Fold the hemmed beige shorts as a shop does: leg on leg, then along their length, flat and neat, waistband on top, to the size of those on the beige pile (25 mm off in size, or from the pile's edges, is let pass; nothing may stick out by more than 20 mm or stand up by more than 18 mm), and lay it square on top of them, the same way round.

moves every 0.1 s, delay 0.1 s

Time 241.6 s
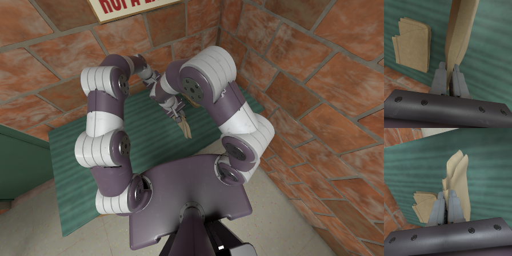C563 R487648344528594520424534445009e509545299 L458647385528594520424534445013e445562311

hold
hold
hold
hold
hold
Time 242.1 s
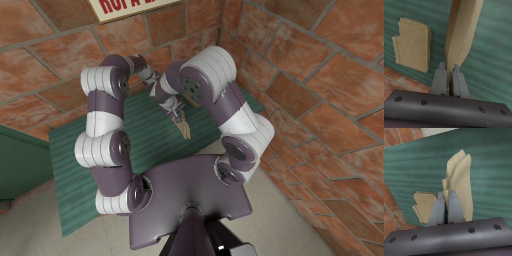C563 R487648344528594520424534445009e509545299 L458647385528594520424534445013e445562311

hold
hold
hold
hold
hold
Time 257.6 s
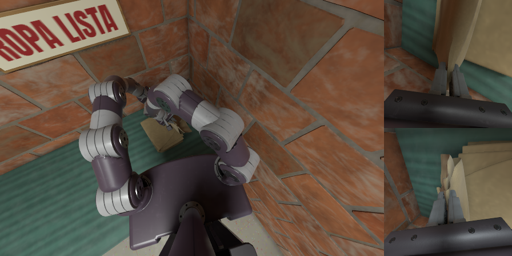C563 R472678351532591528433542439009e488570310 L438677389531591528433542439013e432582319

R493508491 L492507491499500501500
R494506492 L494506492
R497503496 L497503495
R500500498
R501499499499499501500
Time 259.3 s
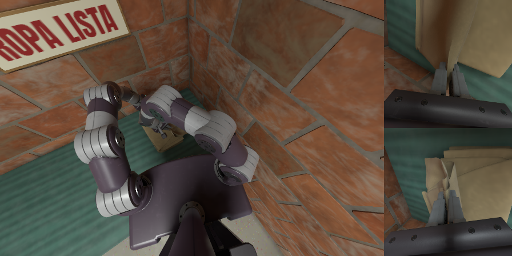C563 R464686343531591527432541439009e482576307 L431685381531591527432541439013e428584317

R492510490 L491510490
R491510490 L491510489
R491511489 L491511489
R491511490 L492511490
R492512490 L492511490
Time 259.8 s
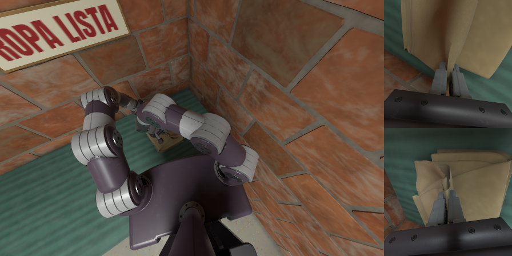C563 R459693338531591527432541439009e478582304 L425692376531591527432541439012e424587316

R492511490 L492511490
R492511490 L492510490
R492511490 L492510490
R493510491 L492510491
R493510492 L493510492
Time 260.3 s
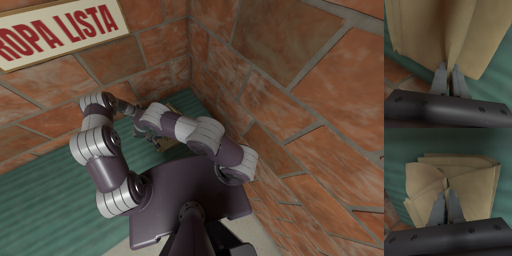C563 R454699333531591527432541439009e474589301 L420698371531591528432541439012e421591315

R494509492 L494509492
R494508493 L495508492
R495508493 L495508493
R496507494 L496506494
R497505495 L497505495
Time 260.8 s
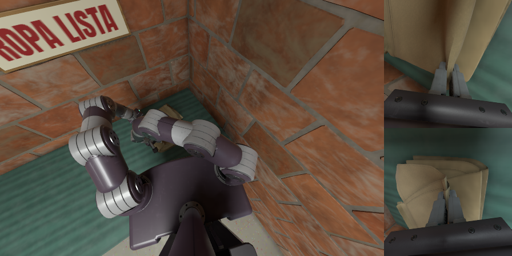C563 R451704330531591527432541439009e471595299 L417703368531591527432541439012e418595314

R498502497
L500500498
R501499499
L501499499
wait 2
R500500497 L499499497
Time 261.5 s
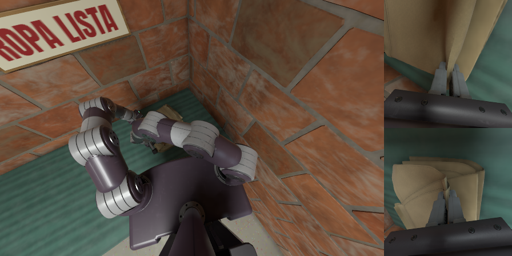C563 R450706329530591527432541439009e471596298 L416705367530591527432541439012e417596314

R498500496 L498500496
R497500494 L498501494
R497501493 L498501493
R497502494 L497501494
R498502494 L497502494
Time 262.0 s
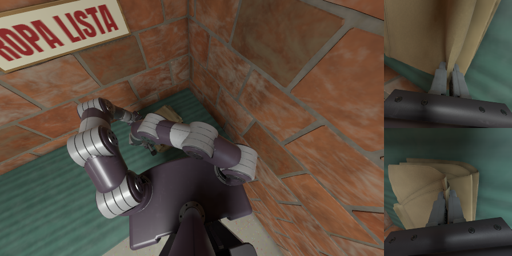C563 R448706327531591527432541439009e470597297 L415705365531591528432541439012e416596313

R498503494 L497503494
R497503495 L498503494
R497503495 L498504495
R498504495 L498504495
R499505496 L499504496499500501500
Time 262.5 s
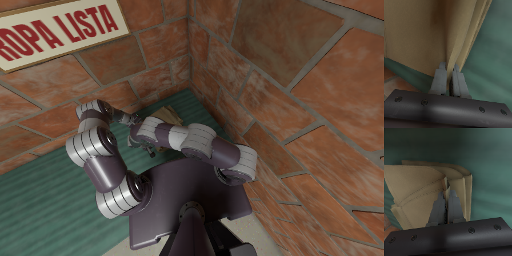C563 R447709325531591528433541439009e469600295 L413708362531591528432541439013e414597312

R499505497 L499505496
R500505497 L499505497
R500506497499500501500 L499505497
R500505497499500501504
L500505497
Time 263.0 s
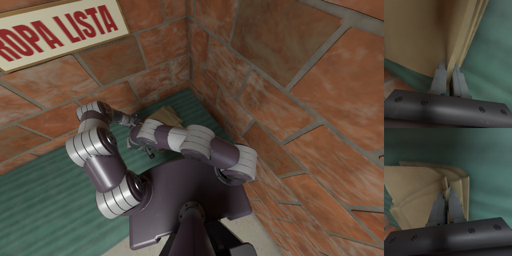C563 R445710324531591529433542439010e467602295 L412709362531591528432542440013e413599312

R500505498498500501500
hold
hold
hold
R501501498 L500501497
R501499498498500501510 L500498496498500501510
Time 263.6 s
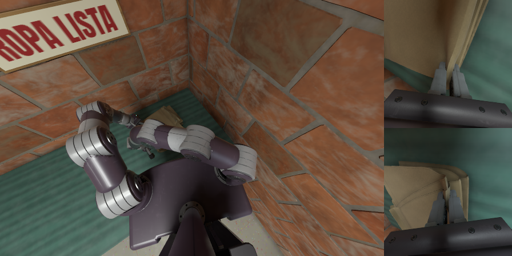C563 R445710324531591529433542439010e467602295 L411709362531591528432542440013e413599312

R500499498497500502508 L500499497498500502505
R500499498497500504503 L499499497497500504511
R500499498495500506500 L500498498495500506500
R500499498494500507506 L500499497494500507506
R499499498495500506500 L499499497494500507500
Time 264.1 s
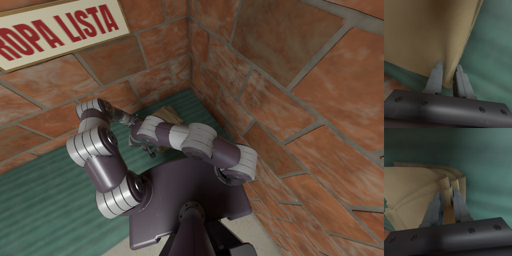C563 R445710323525594523430534437030e469599296 L412708361525594523430534437030e415597313

R498499497495500506508 L499499497495500506508
R498500496494500506500 L498499497495500506500
R498499496494500507508 L497499496494500506508
R498499496494500506500 L498499496494500506500
R497498497495500506508 L498499497495500506508
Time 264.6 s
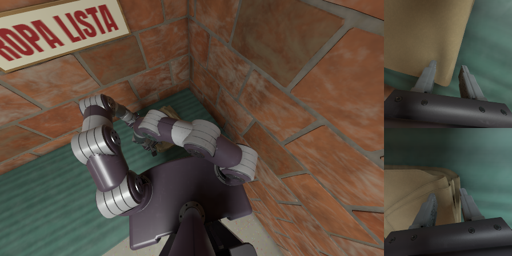C563 R444710321514598513427519434046e472595299 L410708359515598513427519435046e418594316

R497499496495500505500 L498498497496500506500
R498499496496500505500 L498498496496500506500
R499498498497500504500 L499499497496500504500
R500498499498500503500
L500499499499500501500
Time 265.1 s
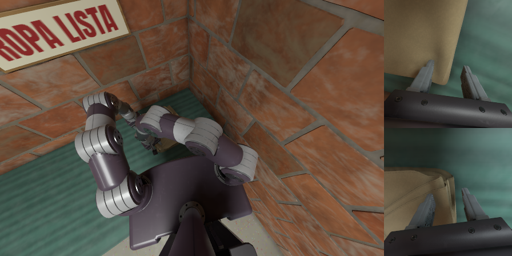C563 R442709320506600506426508433054e473592301 L408708358506600505426508434054e420593318

R501500499
L501499499500500501500
hold
hold
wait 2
R501495499 L501495499
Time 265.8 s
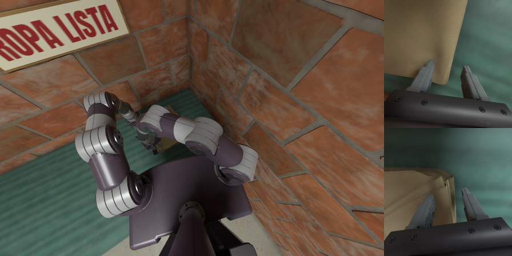C563 R442709320505600505426507433054e473592302 L408708358505600505426507434054e421593318

R501491499 L501491499
R501489499 L501488499
R502488500 L501487500
R502487500 L502487500
R502487500 L502487500
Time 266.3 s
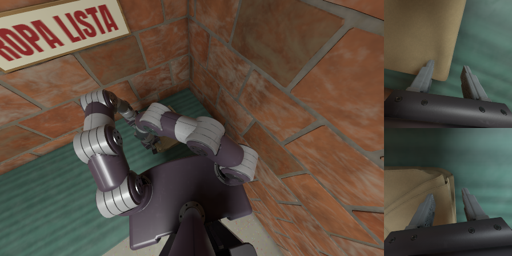C563 R442705320505600505426507433053e474589301 L408704358505600505426507433054e421590317

R502489500 L502488500
R502490500499500500494 L502489500500500500494
R504491503 L504491502500504501500
R506492507499500501500 L506492505501508502494
R510493512499500502494 L511493510502511503500
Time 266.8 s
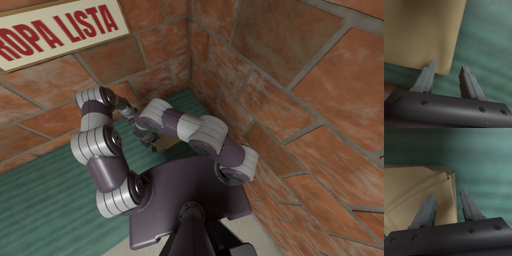C563 R443699321505600504426507433047e476584302 L409698359505600505424507435048e422585316

R514494518 L515493515502512504494
R517494524499500501494 L519494519501512504500
R519495528499500501500 L521494521501512503494
R519495530499500502494 L522495522502512503500
R518496529 L522496522502511503494
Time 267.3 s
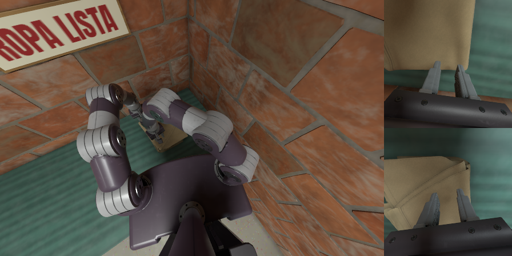C563 R450697332502600502426503433035e482581309 L417695367500600507412503453030e429585319

R517497527499500501494 L521497520502511503500
R515499524 L519498518502510503494
R512500522500500500494 L517499516502508502500
R511501520 L516500515502506500494
R509501519500501500494 L515501514503506500500
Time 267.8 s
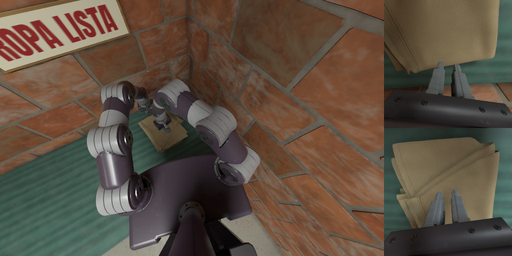C563 R457696346500600500426500433017e488581319 L427694378496599510404499471018e437589322

R508501519 L514502512502505500496
R508503517501500500497 L513503512502504500500
R507504516 L512503511502504500500
R506504514 L511503509502504500500
R504503513 L510502509502504500500
